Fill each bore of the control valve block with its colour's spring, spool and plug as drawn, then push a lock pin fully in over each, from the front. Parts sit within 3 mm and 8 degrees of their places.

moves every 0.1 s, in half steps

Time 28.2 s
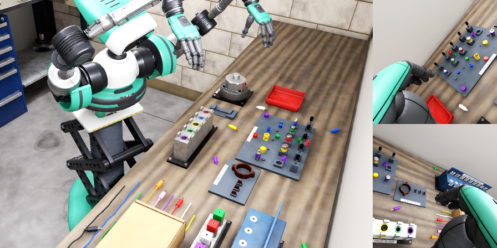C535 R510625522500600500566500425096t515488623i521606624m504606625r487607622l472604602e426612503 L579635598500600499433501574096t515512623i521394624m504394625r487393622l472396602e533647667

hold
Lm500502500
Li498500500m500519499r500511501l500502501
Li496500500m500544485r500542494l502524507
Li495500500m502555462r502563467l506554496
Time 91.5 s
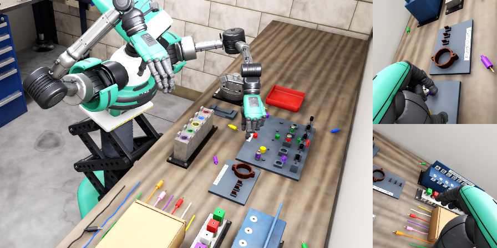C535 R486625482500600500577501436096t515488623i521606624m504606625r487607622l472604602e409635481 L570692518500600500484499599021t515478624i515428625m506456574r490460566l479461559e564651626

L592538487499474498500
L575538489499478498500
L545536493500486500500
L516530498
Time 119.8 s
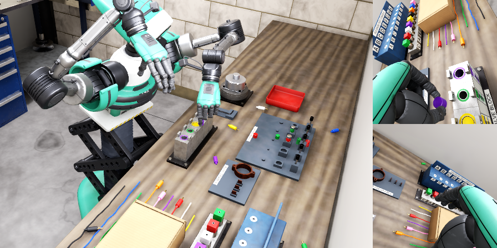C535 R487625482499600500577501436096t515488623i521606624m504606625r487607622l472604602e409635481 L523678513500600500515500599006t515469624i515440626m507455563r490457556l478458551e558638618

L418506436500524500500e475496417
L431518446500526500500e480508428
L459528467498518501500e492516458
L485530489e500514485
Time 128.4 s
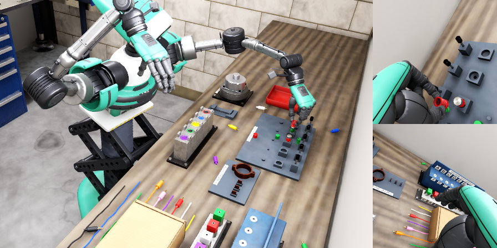C535 R487625482499600500577501436096t515488623i521606624m504606625r487607622l472604602e409635481 L614685530500600500452500588004t515468624i516442625m506456565r491459557l479459552e564649625

L392486520501530502500e497490564
L392490520501530502500e497498557
L393488519501530502500t501489497m500499500r500499499l500499500e496500549
L393484519501532502500e495498541
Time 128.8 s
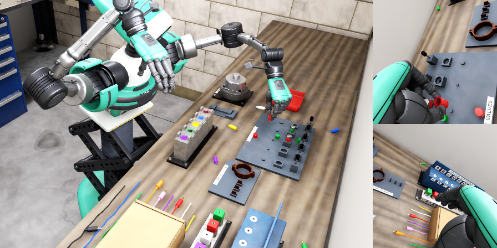C535 R487625482500600500577501436096t515488623i521606624m504606625r487607622l472604602e409635481 L590681535501600500475500597004t515468624i516442625m506455563r490458556l478458551e563648638

L392488520501532502500e495502536
L392486520501530502500e494498533
L392488522501530502500e494500528
L393486519501532502500e494496522
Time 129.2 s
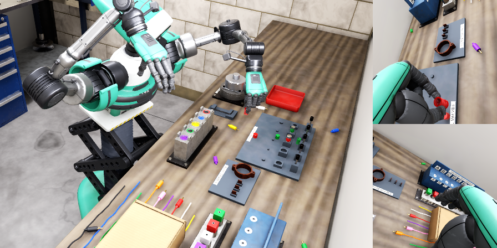C535 R486625482500600500577501436096t515488623i521606624m504606625r487607622l472604602e409635481 L570679539501600500493500600005t515468624i516442625m506455563r490458556l478458551e561647646

L393488519501532502500
L393484519501530502500
L392486520501530502500
L395488518501530502500e496492506
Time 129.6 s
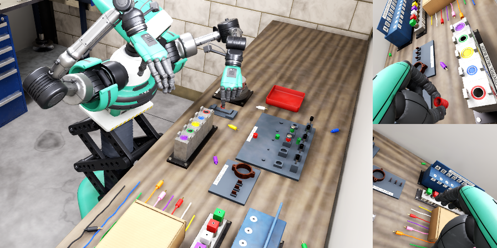C535 R486625482500600500577501436096t515488623i521606624m504606625r487607622l472604602e409635481 L545676544502600500518499598005t515468624i516442625m506455563r490458556l478458551e561647648

L412504516501526502500
L432520512501520502500
L462528507
L486528503
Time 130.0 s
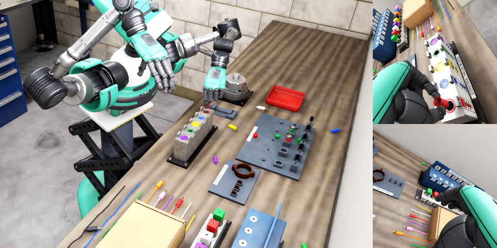C535 R486625482500600500577501436096t515488623i521606624m504606625r487607622l472604602e409635481 L533680546501600500529499596005t515468624i516442625m506455563r490458556l478458551e560647649

L499518503
hold
hold
hold
L499504498
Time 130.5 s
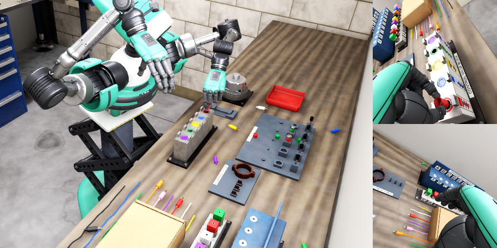C535 R486625482500600500577501436096t515488623i521606624m504606625r487607622l472604602e409635481 L533682546501600500529499596005t515468624i516442625m506455563r490458556l478458551e561648649

L500510496
L499516498
L500520500
L498514501
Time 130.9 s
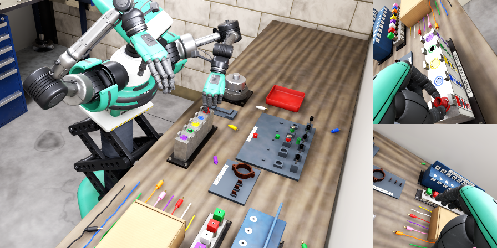C535 R486625482500600500577501436096t515488623i521606624m504606625r487607622l472604602e409635481 L533686546501600501529499596005t515468624i516442625m506455563r490458556l478458551e561649649

L498506501
hold
hold
L500500500t501491498i502509498
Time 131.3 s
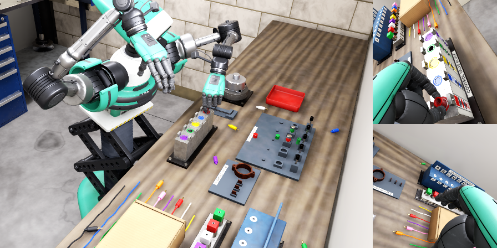C535 R486625482500600500577501436096t515488623i521606624m504606625r487607622l472604602e409635481 L533686546501600501529499596005t515468624i516442625m506455563r490458556l478458551e561649649

L500502500t500497499i500503499
Lt500501500i500499500
Lt500501500
Lt500502500i500498500
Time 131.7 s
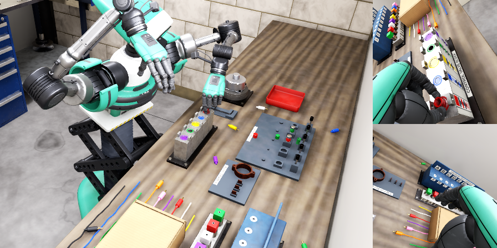C535 R486625482500600500577501436096t515488623i521606624m504606625r487607622l472604602e409635481 L533686546501600500529499596007t515470624i516440626m506455563r490458556l478458551e561650649

Lt500502500i499498500
Lt500505500i499493500m500501502r500501501l500501501
Lt500503500m500500502r500503503l500500503
Lt500501500i499493499m500501504r500502506l500501504
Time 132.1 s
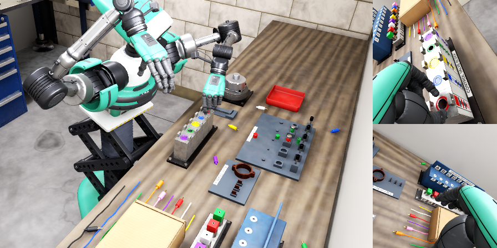C535 R486625482500600500577501436096t515488623i521606624m504606625r487607622l472604602e409635481 L533686546501600500529499596014t515474624i515435626m506455565r490459557l478458552e561650649

L502496499i500497500m500503505
L506478500t500502500i500497500m500502505r500500503l501503504
L518464497500496500500i500499500m500500503r500500502l501502503e496484500
L553474487500484500500m500500502r500500502l501501503
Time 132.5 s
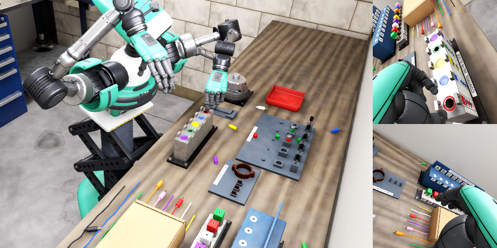C535 R486625482500600500577501436096t515488623i521606624m504606625r487607622l472604602e409635481 L536681545501600500527499596016t515475624i515430625m507457570r490460563l479461557e561648649

L586496478500472500500m500500502r500500502
L605514477500466500500m500500502r500500502l500500502
L611516475499464498500m500500502r500500502e503500490
L611514475499464498500m500500502
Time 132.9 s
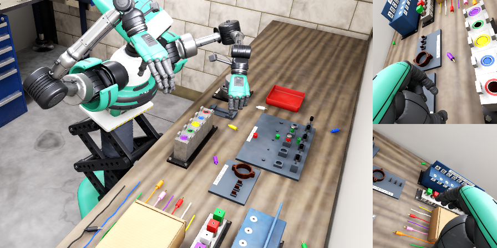C535 R487625482499600500577501436096t515488623i521606624m504606625r487607622l472604602e409635481 L555683541500600501506499600016t515475624i515431625m507457572r490460565l479461559e561649648

L609512476499464498500m500499502
L609516476500466500500
L609514476499466498500e506500467
L609516476499464498500e504494466
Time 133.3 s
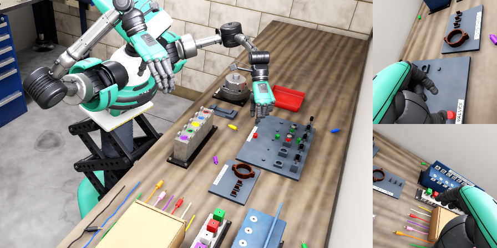C535 R487625482500600500577501436096t515488623i521606624m504606625r487607622l472604602e409635481 L580686535499600501478499598017t515475624i515431625m507457574r490460566l478461560e563649642

L608514474499464498500e504496457
L608512474499464498500e506502450
L609514476499466498500e504504447
L599516478499468498500e502502445
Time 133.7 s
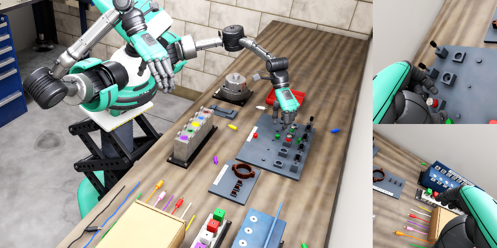C535 R486625482500600500577500436096t515488623i521606624m504606625r487607622l472604602e409635481 L603689529499600500455499589017t515475624i515431625m507457574r490460566l478461560e564649632

L583522482499472498500e500504451
L549526487e501508470
L519526494499494498500e501508491
L502518499e502506499
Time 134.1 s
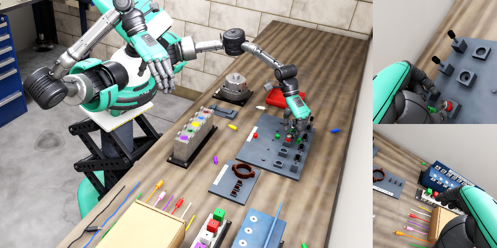C535 R487625482500600500577501436096t515488623i521606624m504606625r487607622l472604602e409635481 L612695527499600500446500584017t515475624i515431625m507457574r490460566l478461560e564650625

Le501502502
L500500500499500498500
L500500500
hold
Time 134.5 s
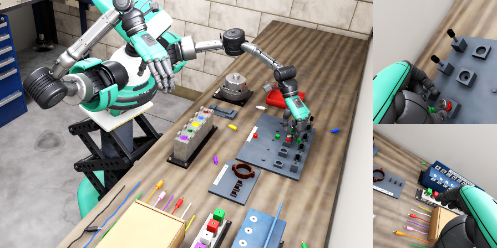C535 R486625482500600500577501436096t515488623i521606624m504606625r487607622l472604602e409635481 L612695527500600500446500584017t515475624i515431625m507457574r490460566l478461560e564651625

L500500500t500497500i500502500
L499510503t500495500i500505500
L499520503
L499518503t500496500i500505500
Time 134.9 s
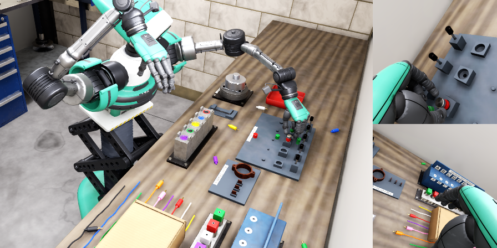C535 R486625482500600500577501436096t515488623i521606624m504606625r487607622l472604602e409635481 L612698527500600500446500584010t515471624i515435625m507457574r490460566l478461560e564651625

L500510500t500496500i500505500
Lt500496500i500505500
Lt500496500i501505500
Lt500499500i500502500
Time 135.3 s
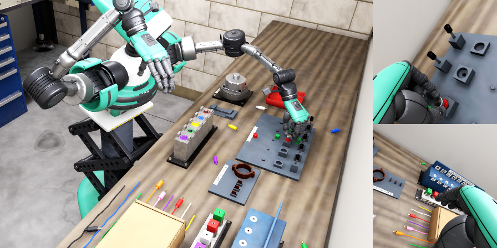C535 R486625482500600500577501436096t515488623i521606624m504606625r487607622l472604602e409635481 L612698527500600499446500584006t515468625i515439626m507457574r490460566l478461560e564652625

Lt501495498i501505498m500500499r500500499l500500499
Lt501491497i501509497m500500497r500500497l501500497
Lt501488496i502511496
L498496501t501489497m500500497r500500497l501499497
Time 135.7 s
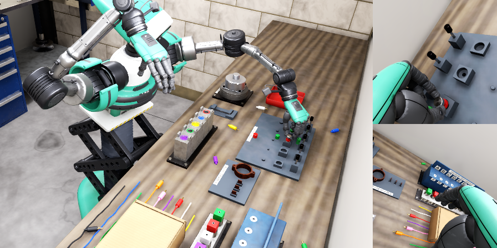C535 R487625482500600500577501436096t515488623i521606624m504606625r487607622l472604602e409635481 L612699527500600500446500584004t515467624i516440625m507456571r490460563l479461557e564652625

L498478501m500500497r500500497l501500497
L496456501m500500497r500500497l500500498
L480442504500506500500m500500497r500500497l500500498
L459442510500514500500
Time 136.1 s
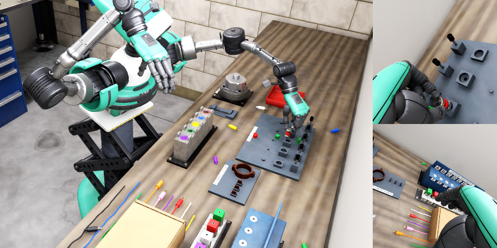C535 R487625482500600500577501436096t515488623i521606624m504606625r487607622l472604602e409635481 L609690528500600499448500586004t515467624i516440625m507456568r490460560l479460554e564650626

L429454518500522500500t501489497m500500497r500499497l500499498
L406466523500530500500e496486549
L394474525500534500500m500500497l500499498e495490552
L394474525501534502500e494494545
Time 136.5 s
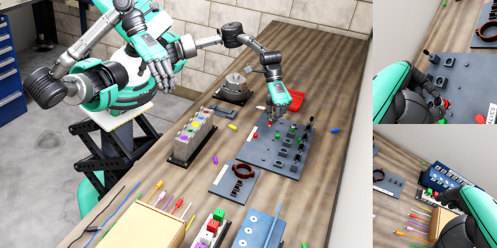C535 R487625482500600500577501436096t515488623i521606624m504606625r487607622l472604602e409635481 L590683533501600499467501595004t515467624i516440625m507456565r490459557l478459552e563647636

L394474525501534502500m500499498r499499499l500499499e494496539
L392474526501534502500e493498537
L392476526501536502500e494500533
L393474524501536502500r500498499e494498524
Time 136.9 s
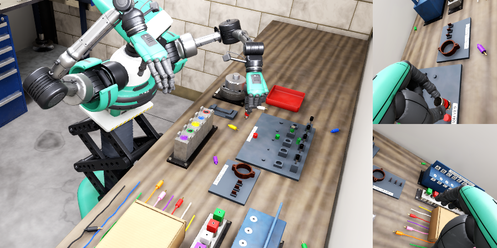C535 R487625482500600500577501436096t515488623i521606624m504606625r487607622l472604602e409635481 L568678538501600500492500600005t515467624i516440625m507455563r490459556l478459551e561647644

L393474524501534502500e495498519
L391474524501534502500e494494513
L392474526501534502500e494492511
L396476525501534502500e495490509
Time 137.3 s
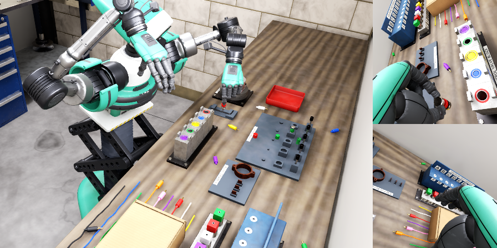C535 R486625482500600500577501436096t515488623i521606624m504606625r487607622l472604602e409635481 L546673543501600500516500599005t515467624i516440625m507455563r490457556l478458551e560645648

L409494521501530502500
L429510516501524502500
L461524509
L486526503
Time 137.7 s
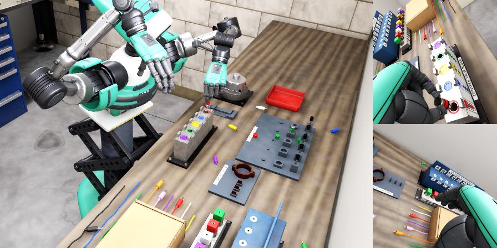C535 R486625482500600500577501436096t515488623i521606624m504606625r487607622l472604602e409635481 L533675546501600500529500596005t515467624i516440625m507455563r490457556l478458551e560646649

L498518501
hold
hold
hold
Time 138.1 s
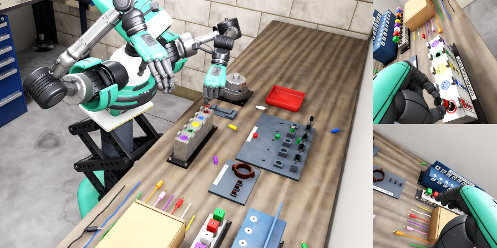C535 R486625482500600500577501436096t515488623i521606624m504606625r487607622l472604602e409635481 L533677546501600500529500596005t515467624i516440625m507455563r490457556l478458551e560647649

L500508500500502500500
L500516500
L500518500
L500516500
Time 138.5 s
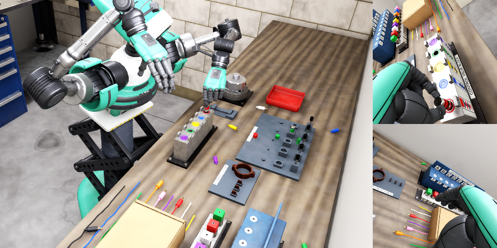C535 R487625482500600500577501436096t515488623i521606624m504606625r487607622l472604602e409635481 L533680546501600500530500595005t515467624i516440625m507455563r490457556l478458551e561648649

L498518501
L498520501
L498522501
L500522500
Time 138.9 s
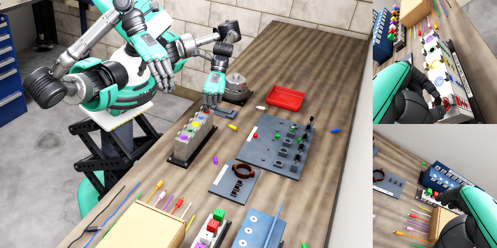C535 R486625482500600500577501436096t515488623i521606624m504606625r487607622l472604602e409635481 L533685546500600500530500595005t515467624i516440625m507455563r490457556l478458551e561649650

hold
L498504501
hold
hold
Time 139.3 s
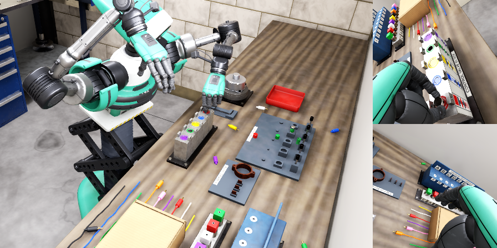C535 R486625482500600500577501436096t515488623i521606624m504606625r487607622l472604602e409635481 L533686546501600500530500595005t515467624i516440625m507455563r490457556l478458551e561650650

L500500500t501492498i501508498
Lt500497499i500503499
L500500500t500501500i500499500
Lt500501500i500499500
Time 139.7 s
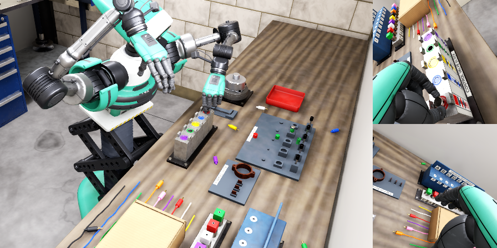C535 R486625482500600500577501436096t515488623i521606624m504606625r487607622l472604602e409635481 L533686546501600500530500595007t515469624i516439625m507455563r490457556l478458551e561650650

Lt500502500i500498500
Lt500502500i500498500
Lt500505500i500495500m500500502r500501501l500501501
Lm500499504r500501502l500501504
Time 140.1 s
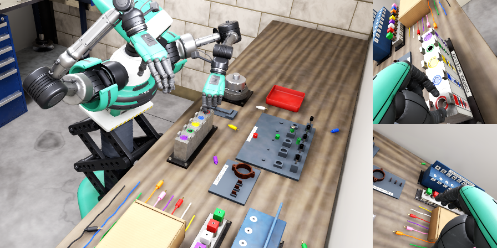C535 R486625482500600500577501436096t515488623i521606624m504606625r487607622l472604602e409635481 L533686546501600500530500595012t515472624i516435625m507455564r490458556l478459552e561650650

Lm499500505r500502506l500501503
Li499498500m499500506r500501504l501501505
L501496502t500502500i499498500r500502504l501501504
L504480500500498500500m500500502r500502503l501501504e497490503
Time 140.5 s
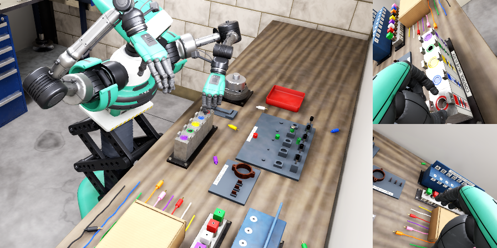C535 R486625482500600500577501436096t515488623i521606624m504606625r487607622l472604602e409635481 L533685546500600500530500595016t515475624i515431626m506455571r490460562l479461557e561650650

L516468498500496500500i500499500m500500502r500501503l500500502e496486500
L546484490500484500500l500500502e498494501
L576512487500472500500m500500502r500499502e500504504
L595528484500466500500
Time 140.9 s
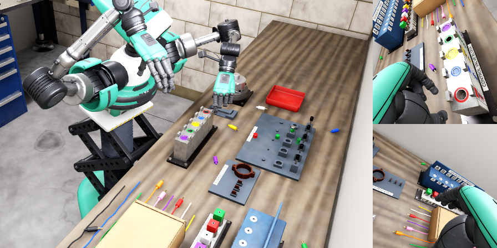C535 R486625482500600500577500436096t515488623i521606624m504606625r487607622l472604602e409635481 L545684544500600500516500599018t515476624i515430626m506455572r490460565l478461560e561649650

L599534484500464500500m500500501
L598536482500464500500m500501501
L598536482499464498500
L598536482499464498500m500501501e504500483
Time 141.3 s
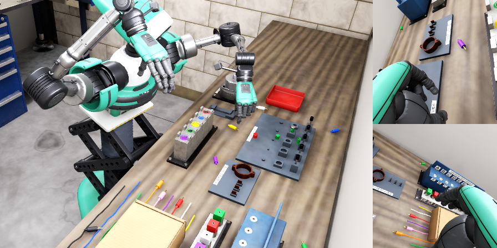C535 R486625482500600500577501436096t515488623i521606624m504606625r487607622l472604602e409635481 L565691540499600500490500600017t515476624i515430626m506456573r490460566l478461560e562652649

L597536483499466498500m500500501
L587536485499470498500
L568538488499474498500
L540534493499484498500
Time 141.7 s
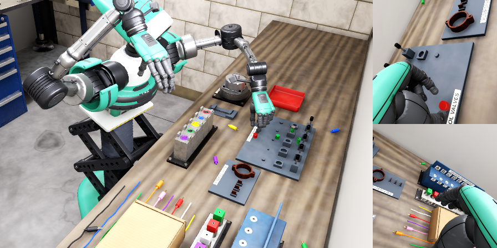C535 R487625482500600500577501436096t515488623i521606624m504606625r487607622l472604602e409635481 L582699537499600500470500595017t515476624i515430626m506456574r490460566l478461560e563653645

L514528498
L500516500
hold
hold
hold
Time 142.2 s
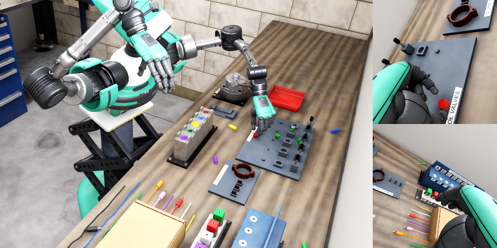C535 R486625482500600500577501436096t515488623i521606624m504606625r487607622l472604602e409635481 L583702537500600500469500595017t515476624i515430626m506456574r490460566l478461560e563654644

L500510500t500495500i500506500
L499520503
L499520503i500506500
L500510500t500496500i500506500
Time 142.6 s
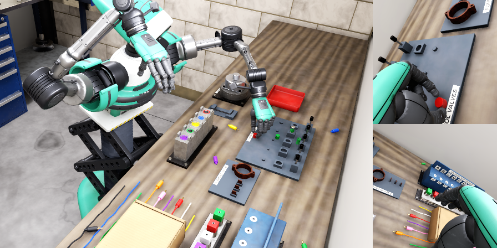C535 R487625482500600500577501436096t515488623i521606624m504606625r487607622l472604602e409635481 L583705537500600500469500595010t515471624i515436626m506456574r490460566l478461560e564655645

L500504500i500506500
Lt500496500i501506500
Lt500499500i500503499
Lt500494498i501508497m500500499r500500499l501500499
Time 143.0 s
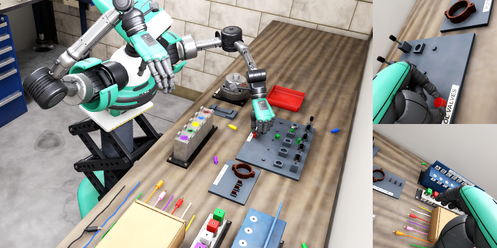C535 R486625482500600500577501436096t515488623i521606624m504606625r487607622l472604602e409635481 L583706537500600500469500595006t515469625i516440626m506456574r490460566l478461560e564655644

Lt501489496i502512495m500500497r500500497l501500497
Lt502485495i503514495
L498494501i502513496m500500497r500500497l501500497
L492474501m500500497r500500497l501500497
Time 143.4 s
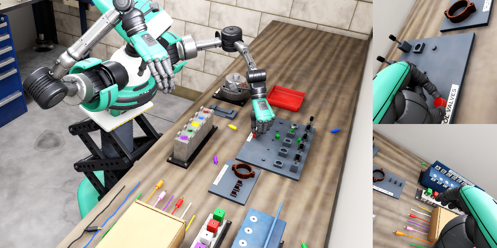C535 R487625482500600500577501436096t515488623i521606624m504606625r487607622l472604602e409635481 L583706537500600500469500595005t515469624i517442625m506456572r490460563l479461557e564655645

L482452503500506500500m500500497
L450440509500518500500i502514495m500500497r500500497l500500498e491480514
L417440514500530500500e490482523
L399440517500536500500m500500497r500499497l500500498e490482519
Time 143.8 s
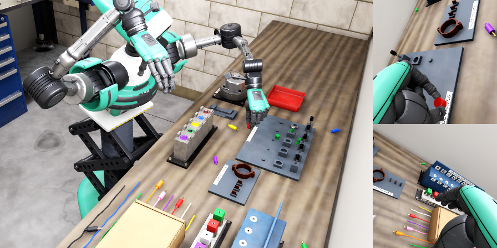C535 R487625482499600500577501436096t515488623i521606624m504606625r487607622l472604602e409635481 L576696538500600500477501597004t515468624i516441626m506456568r490460559l479461554e562652647

L397446518500536500500e491486516
L399442517500536500500m500500497l500499498
L397444518501538502500
L397444518501538502500m500499497r499499499
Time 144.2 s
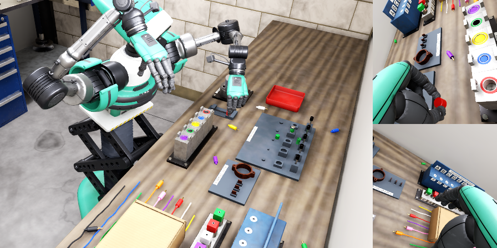C535 R487625482499600500577501436096t515488623i521606624m504606625r487607622l472604602e409635481 L552683543501600499507501600005t515468624i516441626m507456565r491459557l479460552e561649650

L401452516501538502500
L419482513501530502500r499498499l500499499e498488494
L442516510501520502500
L468534506501510502500
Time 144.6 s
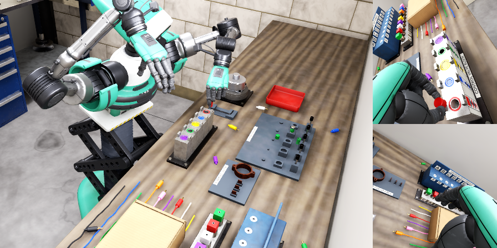C535 R486625482500600500577501436096t515488623i521606624m504606625r487607622l472604602e409635481 L535679546501600499528500596005t515468624i516441626m507455563r490458556l478459551e560647650

L488534503
L500520500
L500506500
hold
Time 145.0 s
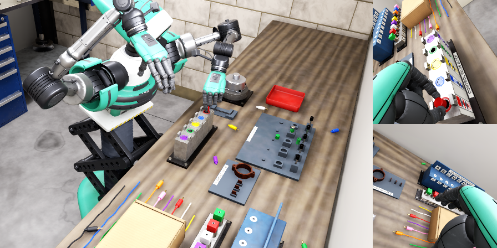C535 R487625482499600500577501436096t515488623i521606624m504606625r487607622l472604602e409635481 L533684546500600500529500596005t515468624i516441626m507455563r490457556l478459551e561649650

hold
L500504500
L500508500
L500514500
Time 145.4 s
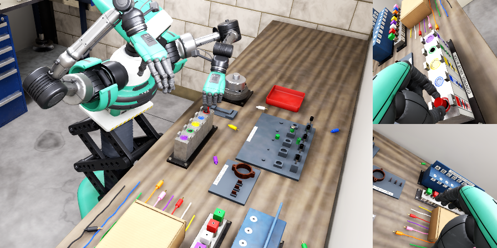C535 R486625482500600500577501436096t515488623i521606624m504606625r487607622l472604602e409635481 L533685546500600500529500596005t515468624i516441626m507455563r490457556l478459551e561649650

L498514501
L498510501
hold
hold
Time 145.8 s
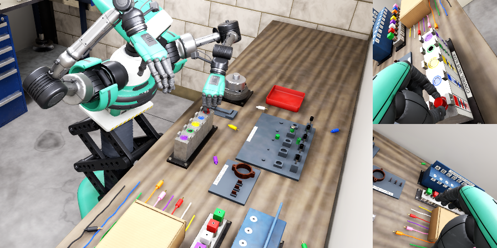C535 R486625482500600500577501436096t515488623i521606624m504606625r487607622l472604602e409635481 L533686546500600499529501596005t515468624i516442626m507455563r490457556l478459551e561650650

L500500500t501493499i501507498
L500498500t500499500i500500501
Lt500501500i500499500
Lt500501499i500498499
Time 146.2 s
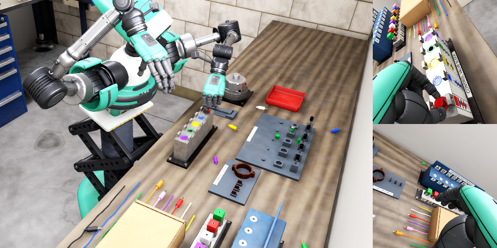C535 R486625482500600500577501436096t515488623i521606624m504606625r487607622l472604602e409635481 L533686546500600500529500596008t515470624i516440626m507455562r490457556l478459551e561650650

Lt500502499i500498499
Lt500502500i499497500
Lt500505500i499493500m500501504r500500503l500500502
Lt500504501r500501504l500501503
